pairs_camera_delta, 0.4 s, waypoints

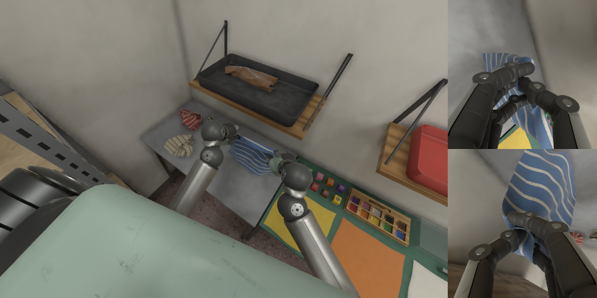R 214 36 667, 8 -17 98, -86 49 15, 0, tips 0 -4 144, 23 -9 142, 0 12 150, -23 -4 144. L 38 -68 739, 32 -6 95, 73 -62 -29, 0, tips 0 3 141, 23 5 142, 0 -10 150, -23 10 142. Base. Head 23 54. Camera 814, 0 -58 -81

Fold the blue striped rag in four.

R: position x=-18 y=+23 z=-9 rotation rx=-2.1 ry=-2.6 rz=-2.2 thumb thumb_x=+0 thumb_y=+18 thumb_z=-11 index index_x=+0 index_y=-1 index_z=+0 middle middle_x=+0 middle_y=-21 middle_z=-9 ring ring_x=+0 ring_y=-4 ring_z=-3 | L: position x=-20 y=+24 z=-9 rotation rx=-2.3 ry=-0.7 rz=+0.5 thumb thumb_x=+0 thumb_y=-11 thumb_z=-7 index index_x=+0 index_y=+0 index_z=+0 middle middle_x=+0 middle_y=+20 middle_z=-9 ring ring_x=+0 ring_y=+0 ring_z=+0 | base forward=+0 left=+0 turn_left=+0.0 | head pan=-0.1 tilt=-0.1
